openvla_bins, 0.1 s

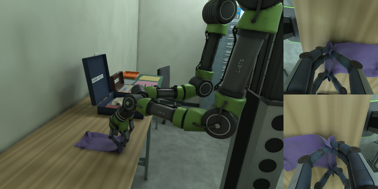R -90 209 939, -4 97 23, 99 7 -14, 0, tips 0 -11 144, 12 7 145, -12 6 146. L -105 237 851, -1 92 39, -99 -6 14, 0, tips 0 8 144, 12 -9 146, -12 -6 147. Base. Camera 1356, 5 -95 -31

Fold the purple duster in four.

127 125 127 128 128 128 0 128 128 128 128 128 128 128 128 128 127 125 127 128 128 128 0 128 128 128 128 128 128 128 128 128 128 128 128
